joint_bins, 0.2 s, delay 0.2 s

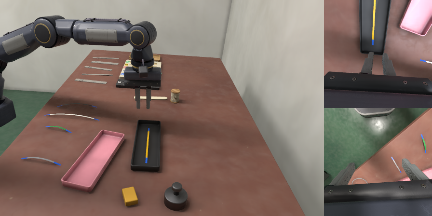R joints -38 32 -3 76 -15 84 39, 445 1 201, 0 0 -100, 0 100 0, 110. L joints 10 61 -18 18 -4 93 109, 658 406 96, 4 2 -100, -80 -60 -4, 20. Torso joints 402. Camera 1149 -183 505, -51 72 -48, 80 60 6

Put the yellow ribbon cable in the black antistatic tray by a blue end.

128 128 128 128 128 128 128 255 125 119 127 141 127 124 129 47 128
